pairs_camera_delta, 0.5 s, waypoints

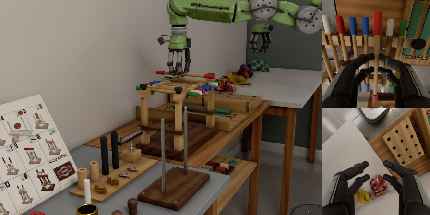R 542 -316 2123, -1 97 24, -90 10 -43, 33, tips 18 -25 146, 18 25 147, -18 24 146, -18 -25 147. L 72 -137 1515, 2 96 27, 48 -25 84, 6, tips 18 12 146, 18 -11 146, -18 -11 146, -18 11 146. Base. Camera 1301, -2 -96 -26

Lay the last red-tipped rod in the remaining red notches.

R: position x=+0 y=+0 z=+1 rotation rx=+0.1 ry=-0.1 rz=-0.1 grip=-1 thumb thumb_x=+0 thumb_y=-1 thumb_z=+0 index index_x=+0 index_y=+0 index_z=+0 middle middle_x=+0 middle_y=-1 middle_z=+1 ring ring_x=+0 ring_y=+1 ring_z=+0 | L: position x=+0 y=+12 z=+3 rotation rx=-0.3 ry=+0.1 rz=+0.1 grip=-6 thumb thumb_x=+0 thumb_y=-11 thumb_z=-5 index index_x=+0 index_y=+16 index_z=-8 middle middle_x=+0 middle_y=+17 middle_z=-8 ring ring_x=+0 ring_y=-17 ring_z=-8 | base forward=-1 left=+0 turn_left=+0.0
